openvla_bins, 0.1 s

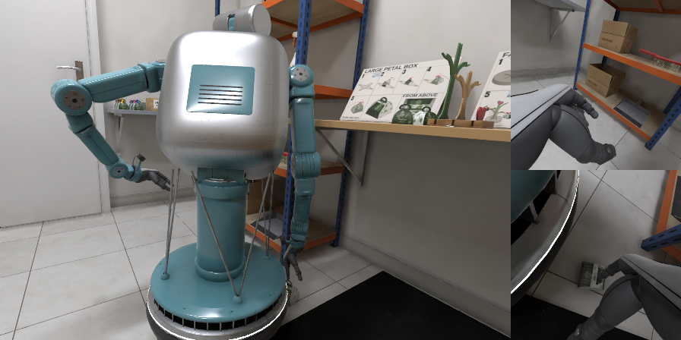R 158 442 1060, 13 94 -32, -29 34 89, 96, tips 15 -12 123, 15 105 124, 4 129 120. L -366 70 1101, 78 58 22, 12 21 -97, 34, tips 15 -13 124, 15 -80 126, 7 -44 74. Base. Camera 785, 5 -98 -21

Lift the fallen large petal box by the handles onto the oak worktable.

128 129 128 128 128 128 255 128 128 128 128 128 128 128 128 128 128 128 128 128 128 128 90 128 128 128 128 128 128 128 128 128 128 128 128
